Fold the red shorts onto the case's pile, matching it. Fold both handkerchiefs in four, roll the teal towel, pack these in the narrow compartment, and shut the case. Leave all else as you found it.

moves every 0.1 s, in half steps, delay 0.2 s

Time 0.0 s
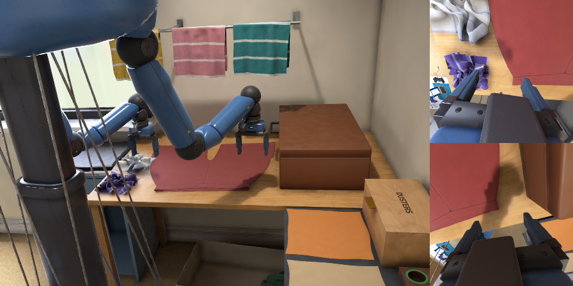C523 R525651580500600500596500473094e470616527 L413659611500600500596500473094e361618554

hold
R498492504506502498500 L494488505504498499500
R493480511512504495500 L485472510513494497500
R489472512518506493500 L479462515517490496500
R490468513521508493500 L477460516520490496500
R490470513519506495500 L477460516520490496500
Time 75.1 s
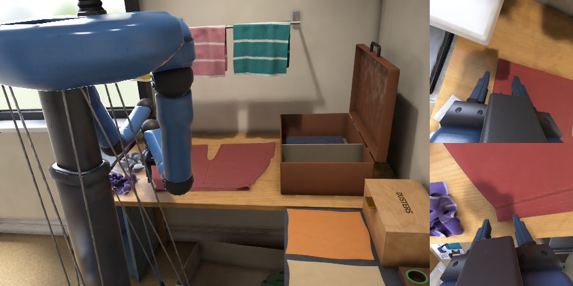C523 R426680589496600500600504491050e459643518 L408675694500591542600499500050e386637594

R500506500500500497500 L499508506
R500506500 L499508506499500498500
R501504502499502498500 L501510504
R503504500500502497500 L502510506
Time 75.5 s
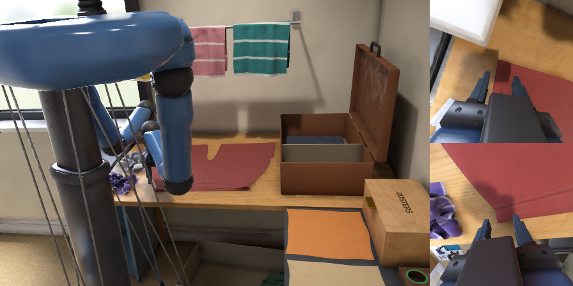C523 R426681589498600500600502491050e459643518 L408677695501591542600499500050e386637595

R503506500 L501508507
R500506500 L499508506
R500506500499500498500 L501508504502500499500
R501506502 L501508504
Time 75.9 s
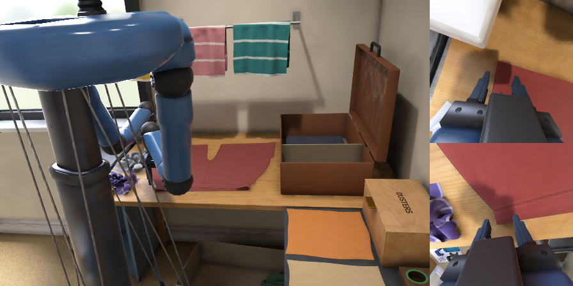C523 R427683589499600500600501490050e459643518 L408679697501591542600498500050e386636596

R501506502500500497500 L499510506
L501510507499500498500
R500502500 L502508506
R502502499500502500500 L501508504
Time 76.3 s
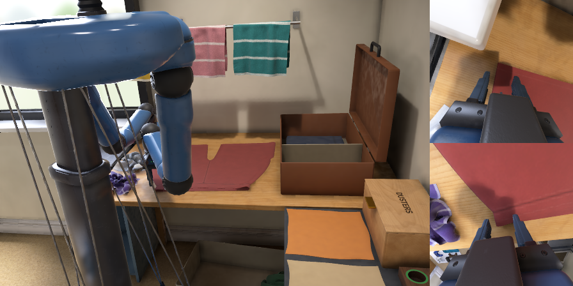C523 R427684589501600500600499490050e459643518 L408681698502591542600498500050e386636596

R502502499 L499508506
R500502500 L499510506
R500502500499500498500 L501510504
L501506504500500497500
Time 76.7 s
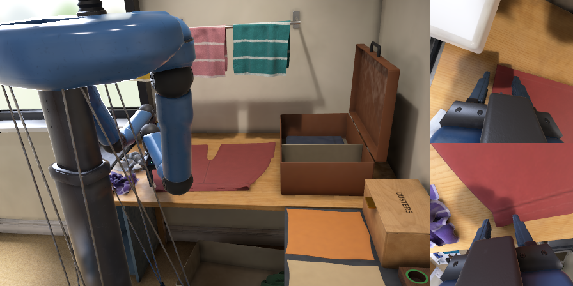C523 R427685589501600500599499489050e459643518 L408683699502591542600497500050e386635598

R500500500
L500498500500500500500
L499498498
hold
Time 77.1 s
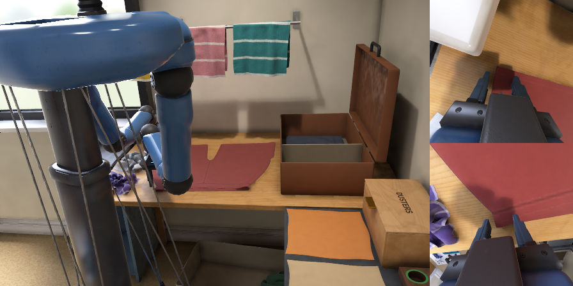C523 R427685589502600499599498489050e458643518 L408685700504591542600496500050e386635598

hold
L500500500
R500502500 L501502502
R500504500 L500504503
L500504503
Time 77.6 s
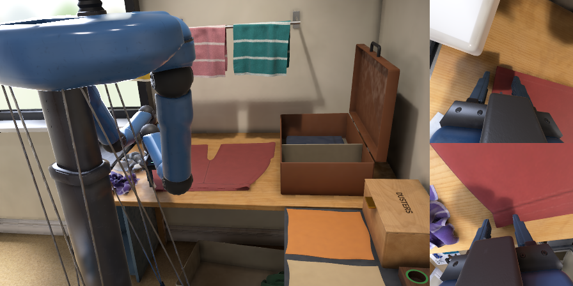C523 R427685589502600499599498490050e458643518 L408685700503591542600496500050e386635598

hold
R500502500 L501504502
L501506502
R500502500 L500504503
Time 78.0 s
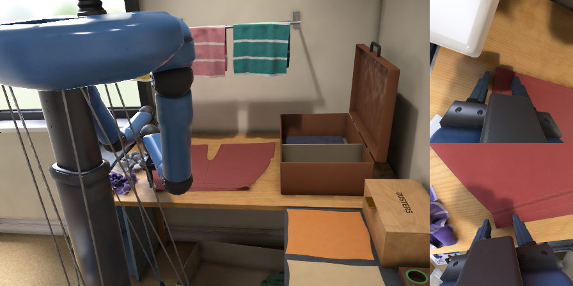C523 R427686589502600499599498490050e458643518 L408686700503591542600496500050e386635599

R500502500 L498504501
L498504501
R499502498 L500504500
L501504502
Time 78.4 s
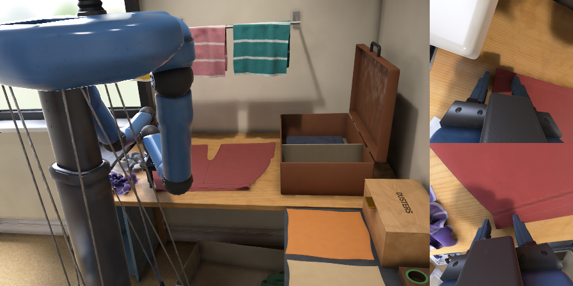C523 R427686589502600499599498490050e458643518 L408687701503591542600496500050e386634599

hold
hold
R503500500492500499500
R503500500484500500500
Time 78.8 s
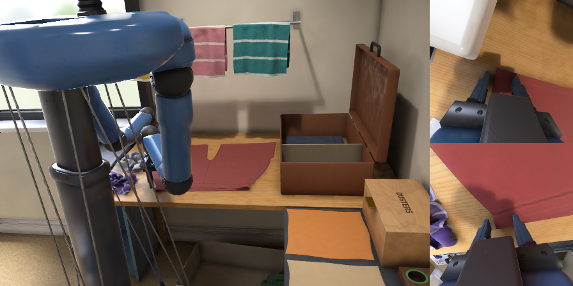C523 R427686589502600498599498490050e458643518 L409687701503591542600496500050e386634599

R503506500
R501510502496500501500
R502508499
hold
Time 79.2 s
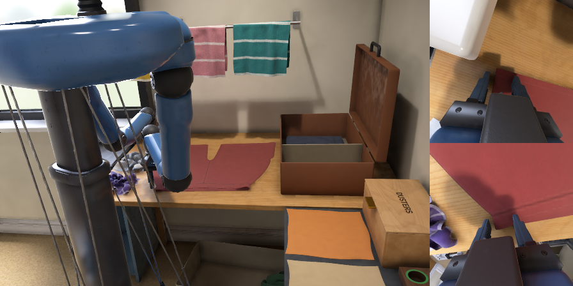C523 R427688589502600491599497490050e458642522 L409687701503591542600496500050e386634599

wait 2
L498502501
R499502498 L498504501
R500504500
hold
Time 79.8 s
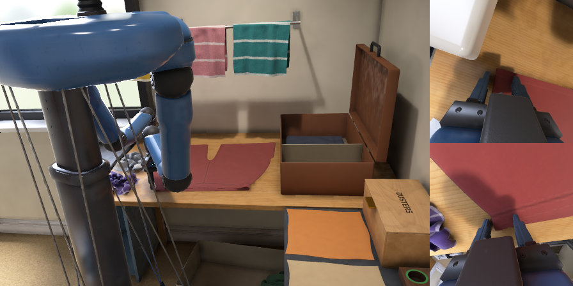C523 R427688589502600492599497490050e458642521 L408687701504591542600496500050e386634599

R500502500 L500504503
R500504500 L500506503
hold
R500504500
hold
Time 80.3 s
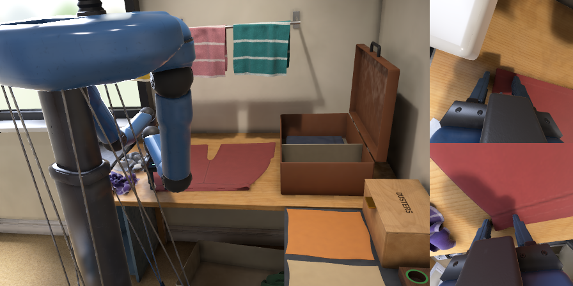C523 R427688589502600492599497490050e458642521 L408687701503591542600496500050e386634600

hold
R500506500
hold
R500504500
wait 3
R500504500500500500494 L500504503500500500494
hold
L500506503
hold
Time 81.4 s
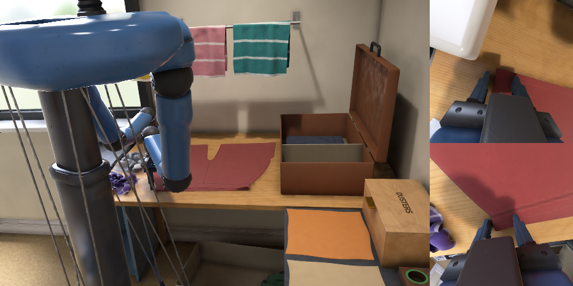C523 R427688589503600492599497490050e458642521 L408687701504591542600496500049e386634600

hold
hold
R500504500498500501495 L498506501501500502495
hold
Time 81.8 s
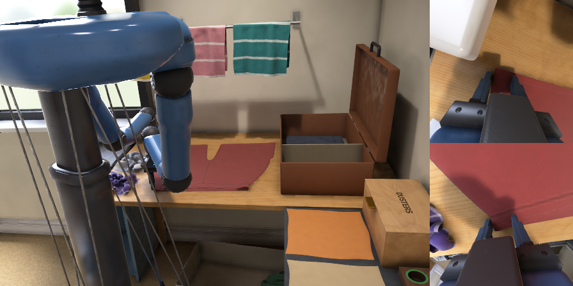C523 R427688589503600492599497490044e458642521 L409687701504591542600496500044e386634600

L498506501
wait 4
L498508501
hold
hold
hold
R498506501
hold
L498506501
R498504501
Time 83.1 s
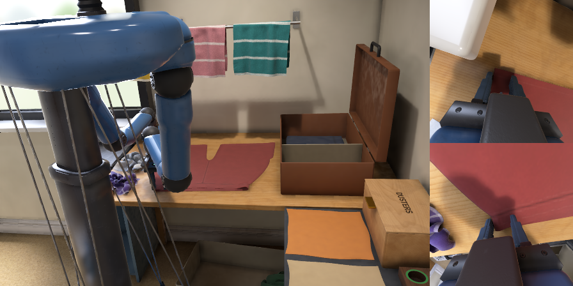C523 R428688589503600492599496490039e457642521 L409687701504590542600496500039e386634599

L498508501
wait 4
R499506498
hold
hold
R498504501
hold
hold
hold
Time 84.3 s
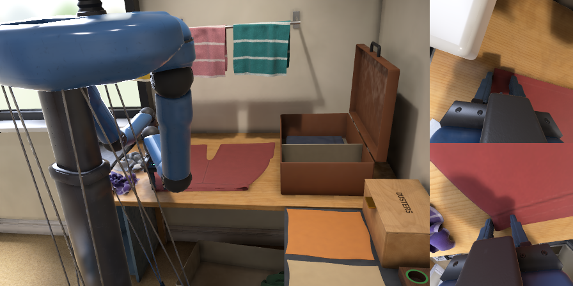C523 R427688589503600492599496490039e457642522 L409687701504590542600496500039e386634599

R500506500
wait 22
R499504498498500501494 L498508501498500501494
hold
R500506500
hold
hold
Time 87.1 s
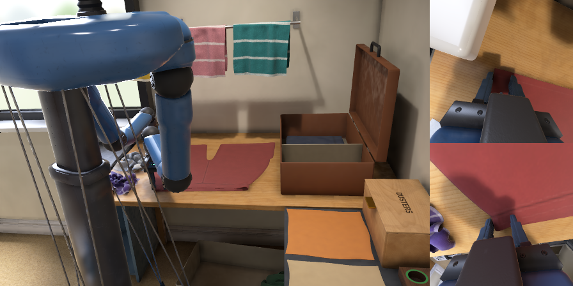C523 R428688589503600492599497490033e458642521 L409687701504591542600496500033e386634599

hold
R498506501498500501494 L497508503498500501494
hold
hold
hold
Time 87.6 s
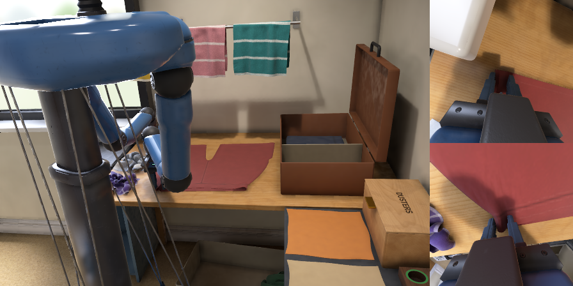C523 R428688589503600492599497490028e457642522 L409687701504591542600496500028e386634600

R499506498498500501494 L497508500501500502494
hold
hold
hold
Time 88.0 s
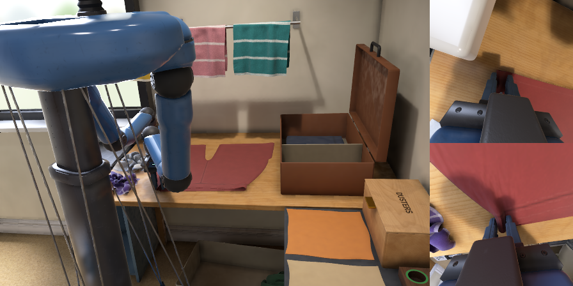C523 R428688589503600492599497490022e457642522 L409687701504590543600495500022e386634599

R497506500498500501494 L497508503498500501494
hold
hold
R500504500
R500504500498500501492 L496508501500498503492
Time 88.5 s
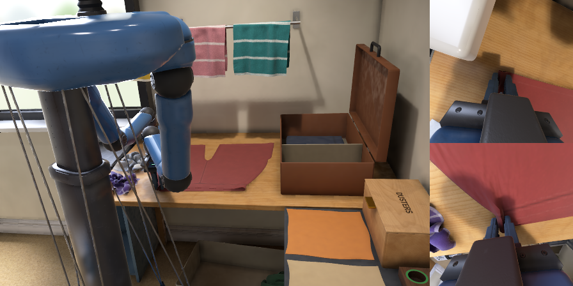C523 R427688589503600492599497489017e457642522 L409687701504591542600495500017e386634600

R499506498498500501492 L496508501500498503492
R499506498500500500495 L497510500498500501495
R499504498 L497510500498500501495
R500504500498500501500 L497508500498500501495
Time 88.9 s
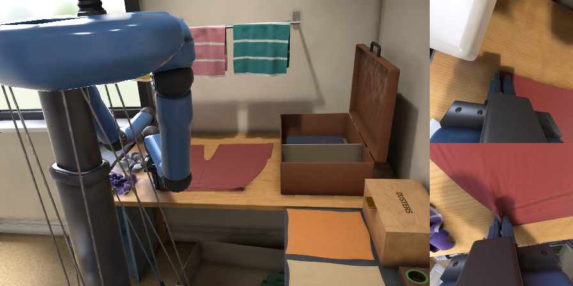C523 R427688589502600492599497489005e457642521 L409687701504591542600496500010e386634600

R500506500
hold
hold
L497510500500500500490
hold
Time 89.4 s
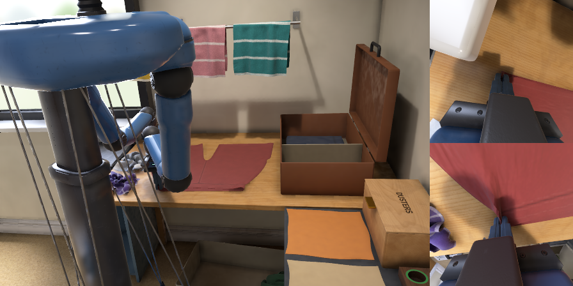C523 R427688589502600492599497489005e458642522 L409687701504591542600496500005e386634600

L497508500
hold
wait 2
R500496500500500503500 L499488498503500503500
R500484500502500506500 L500468497505500506500
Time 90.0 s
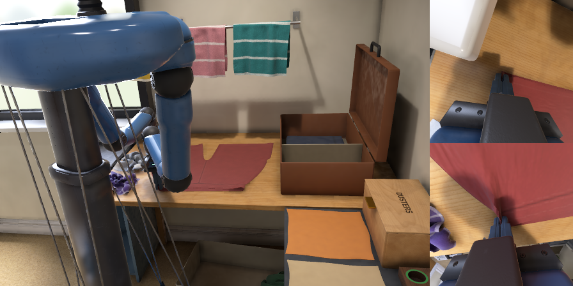C523 R427688589502600492599497489005e458642522 L409687701504590542600496500004e386634599

R500474500504500507500 L503454500507500505500
R500472500504500507500 L503452500508502504500
R500472500504500507500 L502452499508502504500
R500472500504500507500 L502452499508500504500
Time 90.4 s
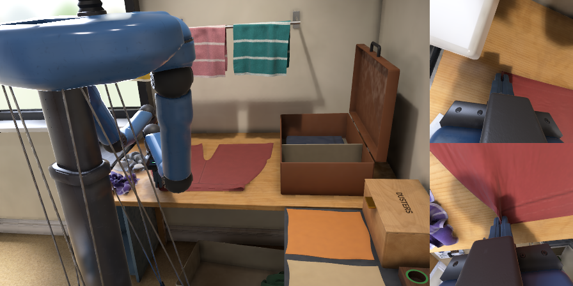C523 R427684589498600494599501489005e459642520 L409680701502589546600499499004e386635597

R500472500505500509500 L507450499511500501500
R502474499508500509500 L514448498514502501500
R504474499509500508500 L517448496516502500500
R506474498510500510500 L517446496516502500500
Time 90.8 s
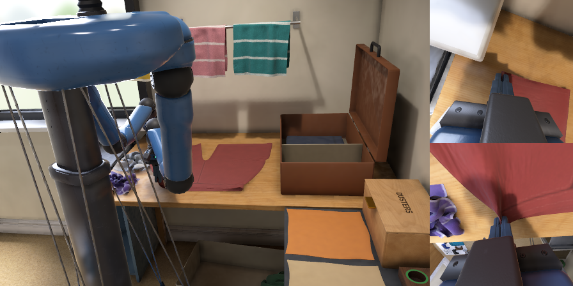C523 R428678589492600498599508489005e460643519 L410669701501585552600500498004e387636595

R504474499510502510500 L516448497516500500500
R504476499508502509500 L514452498514500498500
R503484500505500506500 L510470500
L503490500503500500500
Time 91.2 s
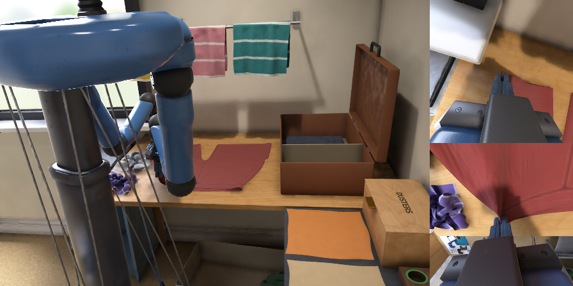C523 R429672589485599505598515490005e462643515 L414658700501579562600501497004e388637592

hold
L498500501
hold
hold
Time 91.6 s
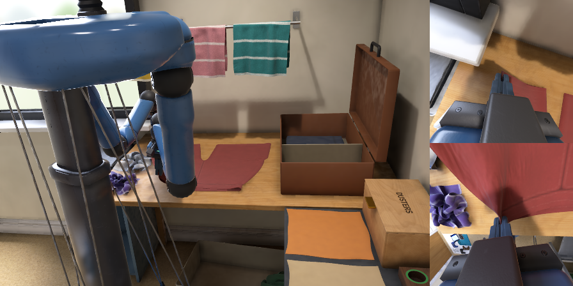C523 R429671589483598507598517490005e462643515 L415655700501577564600501497004e388637592

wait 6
R502494499503502503500 L519482497506502501500
R506490498506502508500 L536466496510502500500
R509488498508502509500 L542460494512502498500
R510486497508502506500 L542462494513502500500
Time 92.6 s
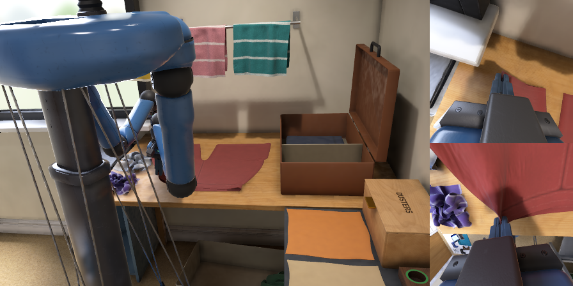C523 R429671589482598508598519489005e463644513 L417653700502576565600501496004e389637592

R509486498508502506500 L543462493513502500500
R507488499506500508500 L542464494512502498500
R509490498505500506500 L547470494510502500500
R512492498505502506500 L553478495509502498500
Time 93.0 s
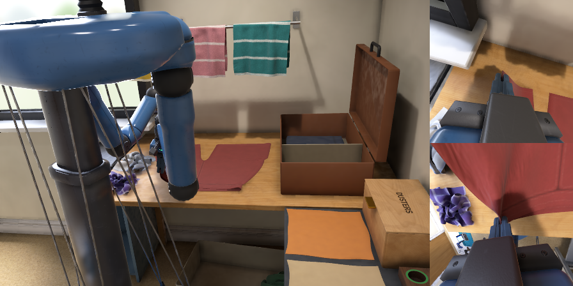C523 R431668589476596514596525489005e464644510 L427645698503569572600500495004e392637591

R512494498506502508500 L556482492509504498500
R512494498506502508500 L556482492507504499500
R512494498504500507500 L556482492507504499500
R510496500504500507500 L550484492507502499500
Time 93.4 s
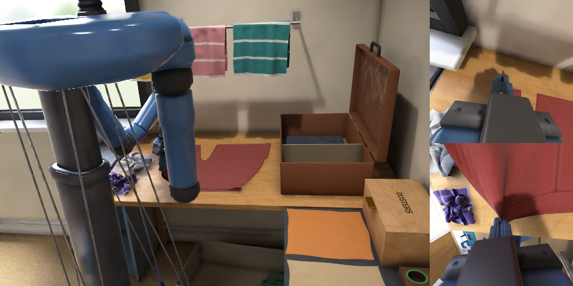C523 R434666589472594518595530490005e465645507 L438640697506564576600500493004e397636591

R506496501504502505500 L532490494506502501500
hold
hold
hold
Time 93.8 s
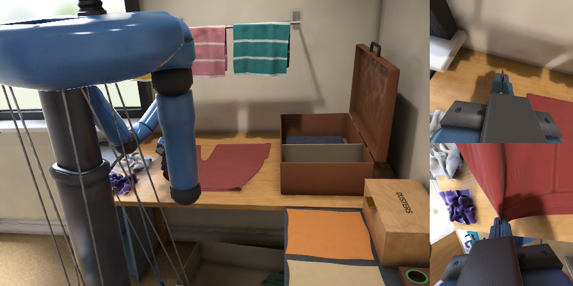C523 R436665589468592521593535490005e466645505 L448637696507561579600500491004e400635591

hold
hold
B501498500
L500498500 B504491500
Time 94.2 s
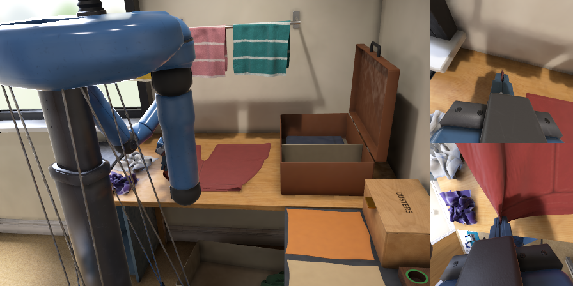C523 R436665589468592521593534490005e466645505 L447637696507561579600500491004e400635591

B510479500
B516466500
B521456500
B524449499
